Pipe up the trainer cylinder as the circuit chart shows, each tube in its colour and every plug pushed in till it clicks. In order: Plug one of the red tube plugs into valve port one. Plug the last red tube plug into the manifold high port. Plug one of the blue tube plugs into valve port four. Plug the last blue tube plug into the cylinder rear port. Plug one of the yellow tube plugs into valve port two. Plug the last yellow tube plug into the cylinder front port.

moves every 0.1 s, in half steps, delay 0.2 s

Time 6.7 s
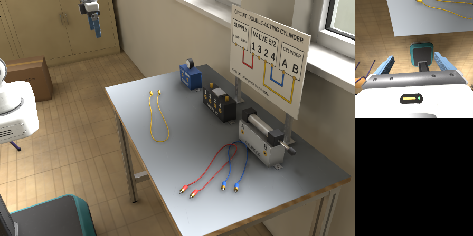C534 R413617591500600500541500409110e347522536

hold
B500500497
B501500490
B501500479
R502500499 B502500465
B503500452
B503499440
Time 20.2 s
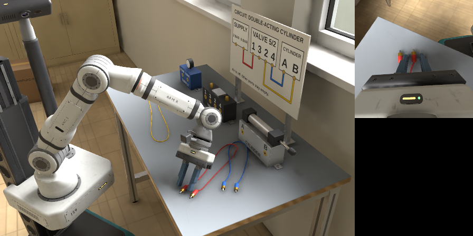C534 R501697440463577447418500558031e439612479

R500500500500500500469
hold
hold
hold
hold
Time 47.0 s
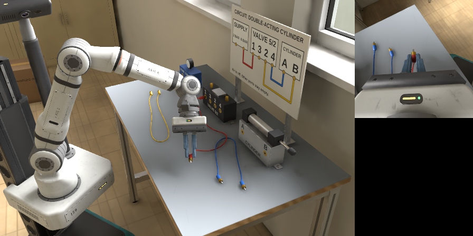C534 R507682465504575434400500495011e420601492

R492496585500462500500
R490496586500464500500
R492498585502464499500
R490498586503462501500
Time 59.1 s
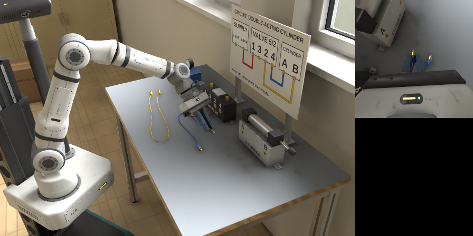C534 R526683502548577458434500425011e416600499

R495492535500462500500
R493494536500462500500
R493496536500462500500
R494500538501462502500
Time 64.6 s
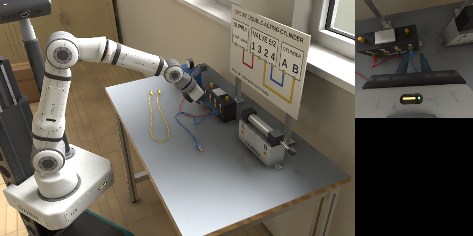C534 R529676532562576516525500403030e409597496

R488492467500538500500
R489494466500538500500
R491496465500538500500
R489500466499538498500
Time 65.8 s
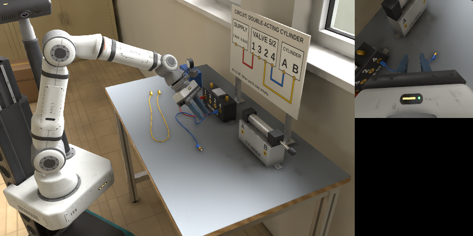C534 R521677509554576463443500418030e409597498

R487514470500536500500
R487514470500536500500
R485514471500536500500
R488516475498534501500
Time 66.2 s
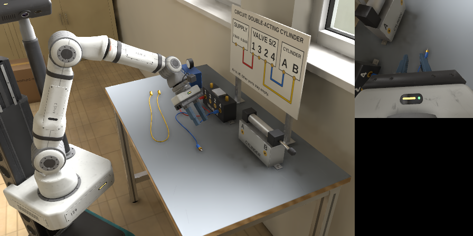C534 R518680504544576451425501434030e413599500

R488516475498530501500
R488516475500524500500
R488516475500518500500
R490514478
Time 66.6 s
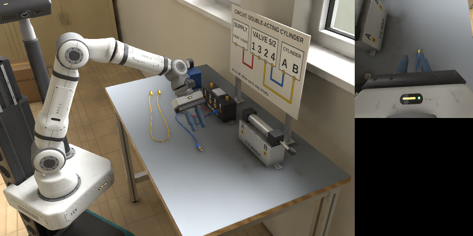C534 R515684497531576442411500453030e417601501

R494512484
R496506491
hold
hold
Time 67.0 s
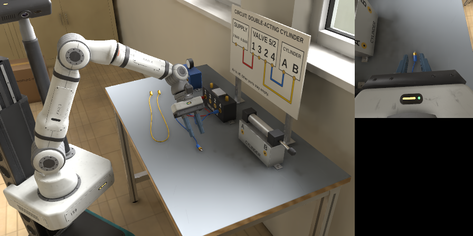C534 R514686495529576441410500456030e418601500

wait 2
R499520496500502500500
R502540492
R505548489
R503540491
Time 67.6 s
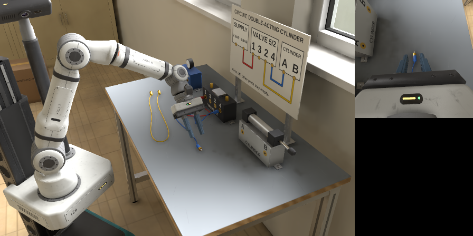C534 R514689494529576441410500456030e420602501

R500530493
R502520496
R502510499
hold
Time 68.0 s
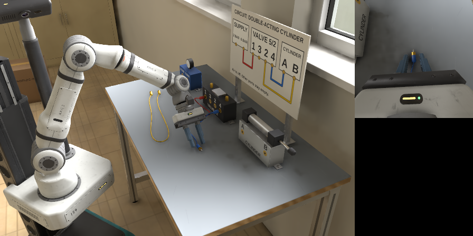C534 R515696492529576441410500456030e423603501

hold
R500498500500500500470
hold
hold
hold
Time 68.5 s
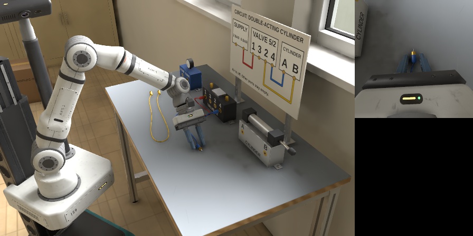C534 R515697492528576441410500456030e423604501

hold
hold
hold
hold
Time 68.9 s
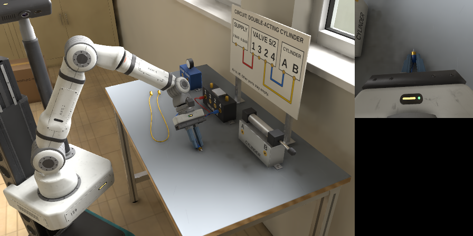C534 R515697492528576441410500456011e423604501

R500476500500496500500
R503454501500488500500
R506454498500478500500
R512468499500468500500
R514476500500462500500
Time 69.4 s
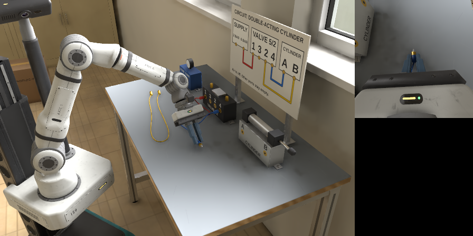C534 R516690492534576444414500449011e418601499

R516478502500462500500
R519484499500462500500
R523488499500462500500
R525490498500462500500
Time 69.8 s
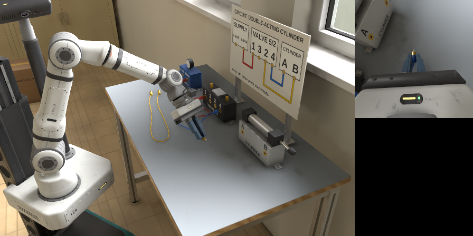C534 R520685492549576457435500424011e412598495

R525492498500462500500
R523494499502460499500
R523498499502460499500
R525500498500462500500
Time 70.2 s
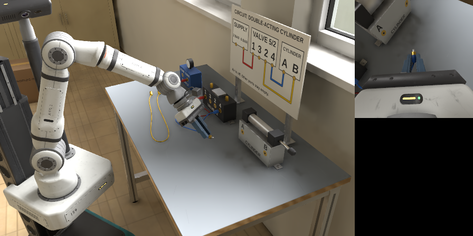C534 R525684492560576474459500409011e409597492

R524502500500462500500
R523504502500462500500
R523504502500462500500
R523504502500462500500
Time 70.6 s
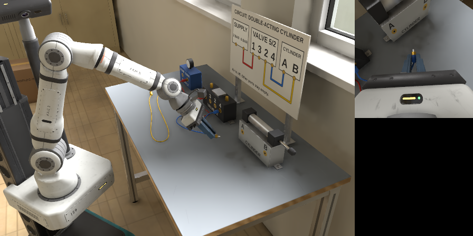C534 R530685492564576489483500402011e410597489

R521502503500464500500
R521502505500464500500
R519504507500462500500
R520504508500464500500
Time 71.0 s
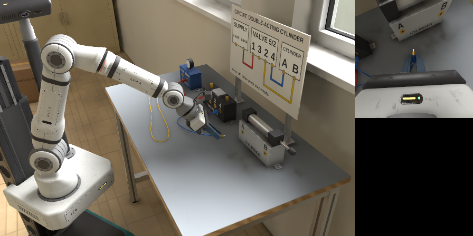C534 R534685492565576506509500400011e413598486

R520504508500466500500
R520506508500470500500
R521508510502476499500
R519508511501484497500
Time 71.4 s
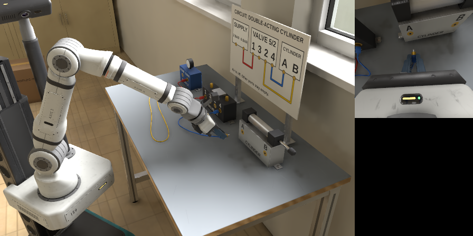C534 R539687493561576521533500406011e419600484

R517508508499492498500
R511506505
hold
hold
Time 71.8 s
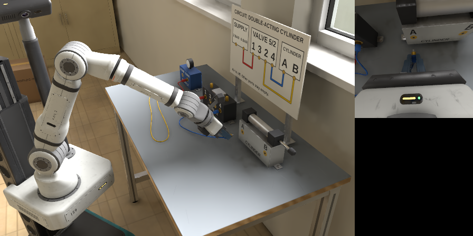C534 R542689495560576526540500408011e423602484

R500498500
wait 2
R503500501
R519496504
R534494508
R536496510
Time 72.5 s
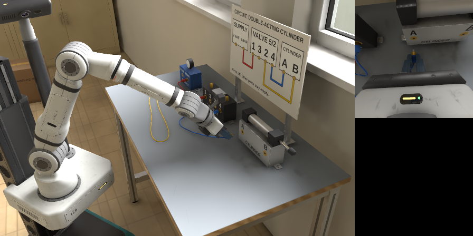C534 R544688496560575526540500408011e425603484

R529496511
R521496510
R517498508
R516498506
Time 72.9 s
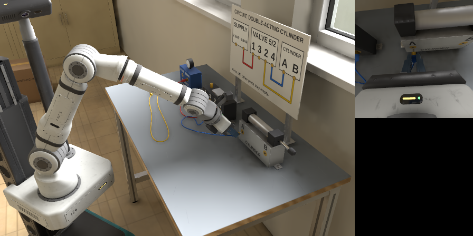C534 R550687498560576526540500408011e429606485

R519498507
R519500507
R522500507
hold
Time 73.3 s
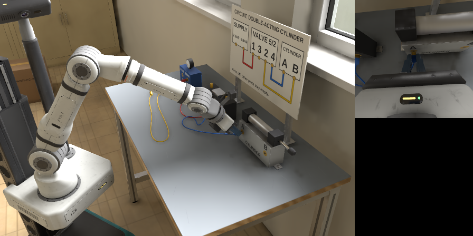C534 R552687499559576526540500408011e431607485

hold
R507498503
R499498498
hold
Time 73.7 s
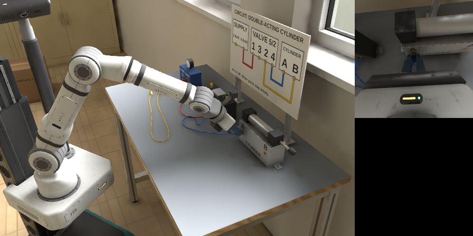C534 R552687499559577526540500408011e431607485

R498498497
hold
hold
R498498497500502500519
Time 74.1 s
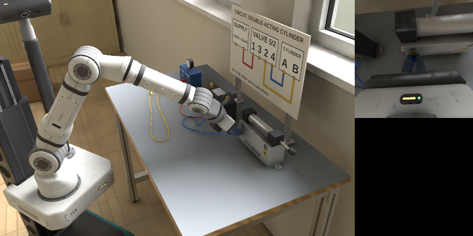C534 R552687499560576526540500408011e431607485

hold
hold
hold
hold
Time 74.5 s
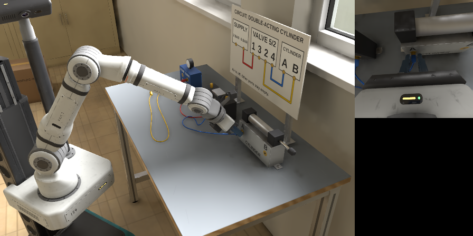C534 R552687498560575526539500408028e431607485

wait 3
R486478497
R468456500500498500500
R447446519500496500500
R435454544500492500500
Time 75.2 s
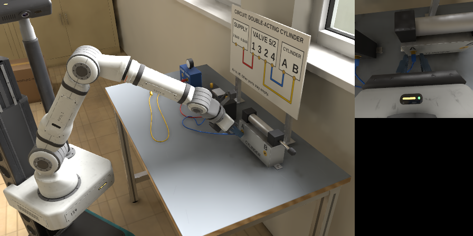C534 R550684498560576526539500408030e427604485

R428466565500482500500
R428478575500474500500
R429488581499468503500
R430492586499464503500
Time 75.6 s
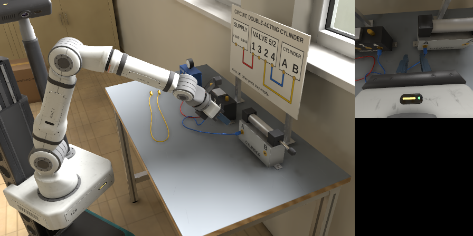C534 R536675508558575531548500412030e413598487

R431496587501462502500
R432500589500462500500
R432502589500462500500
R431504587501462502500
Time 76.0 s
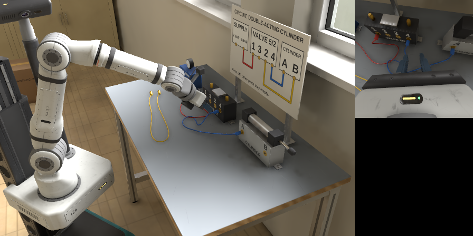C534 R521674526547576545569500427030e406596490

R430506586501462502500
R431506587500462500500
R433510586500464500500
R432512585501464502500
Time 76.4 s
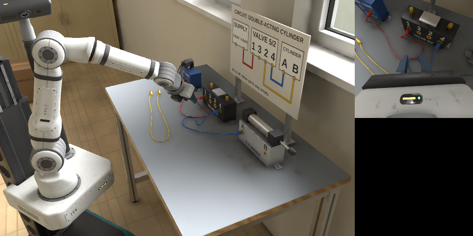C534 R506675545533576556586500449030e402595492

R432512585501462502500
R432514585500462500500
R431516583500464500500
R429518581500464500500
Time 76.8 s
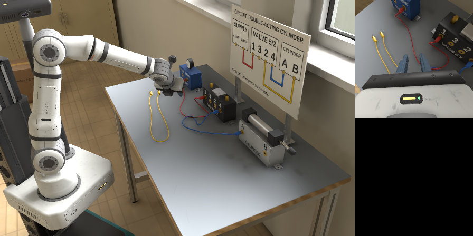C534 R490678566515576563597499477030e402595496

R432518582500464500500
R434518581501464502500
R438518573501472502500
R445516566500480500500
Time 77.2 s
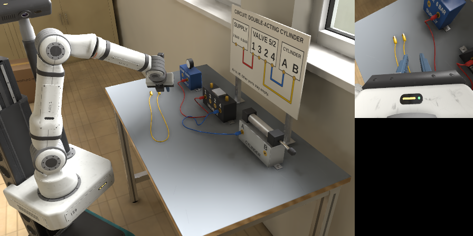C534 R476682581500577564600499500030e404596502

R455512555500488500500
R467510544500494500500
R477506530
R483504518
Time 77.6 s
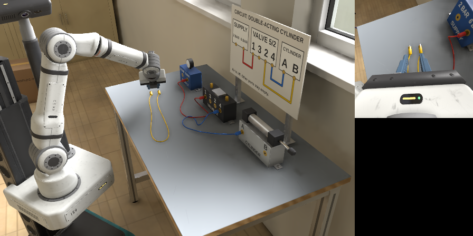C534 R465685594491577564599500514030e404597507

R494502509
R498500504
hold
hold
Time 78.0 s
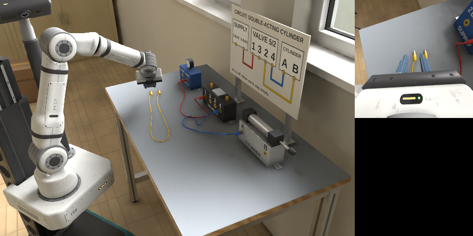C534 R463686598491577564599500514030e404598508

hold
R501520504
R499540510
R499548513
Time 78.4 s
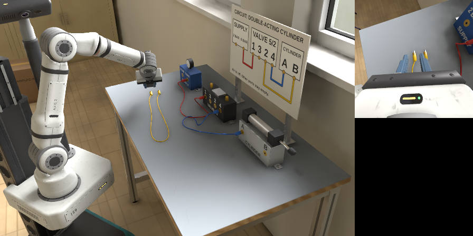C534 R463687598492577564599499514030e405598508

R499538510
R500528507
R501520504
hold
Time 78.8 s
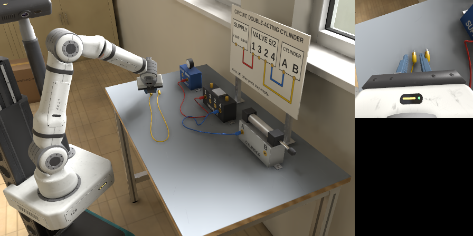C534 R462696601491577564599500514030e408600512

R500504500
R500500500
R500500500501498502470
hold
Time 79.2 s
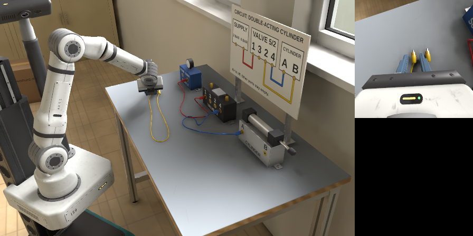C534 R462697601491577564599500514030e409600513

R500500500500500500500
hold
hold
hold
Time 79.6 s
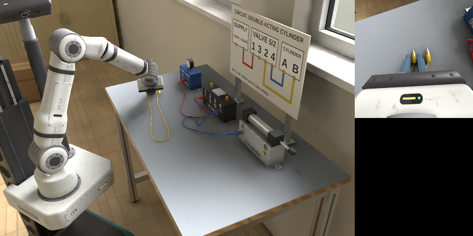C534 R462697601491576564599500515012e409600513

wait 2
R502472496500502500500
R508444490500504500500
R523434473500516500500
R541442458500528500500
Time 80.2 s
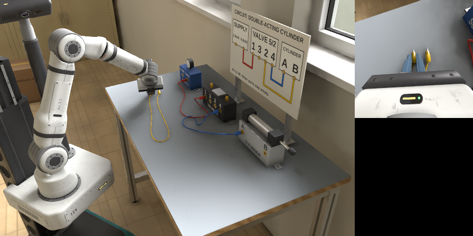C534 R463693600491576564599500514011e407599510

R549458448500534500500
R551474444500538500500
R553488443500540500500
R553492443500540500500
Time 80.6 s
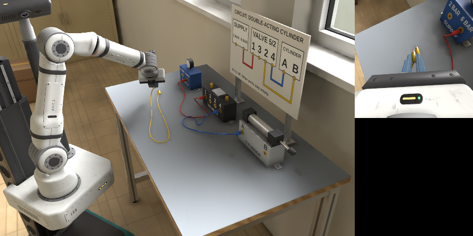C534 R471682591504576564600500493011e401596503

R553494443498538501500
R552496441497538499500
R552498441499540498500
R552500441499540498500
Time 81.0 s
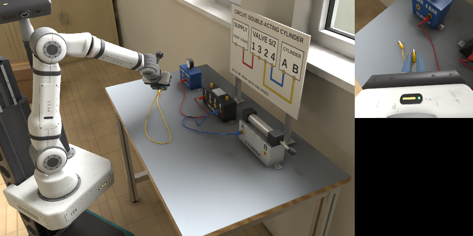C534 R483681579522577560594501465011e398594498

R552504441500538500500
R553506440500538500500
R552506438500538500500
R551508439499540498500
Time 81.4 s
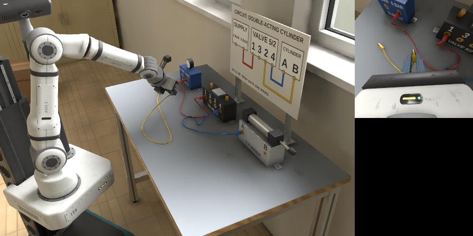C534 R494681566539576552580501439011e398594496

R551510439497540499500
R552512441498538501500
R554514444500536500500
R556514450499534498500
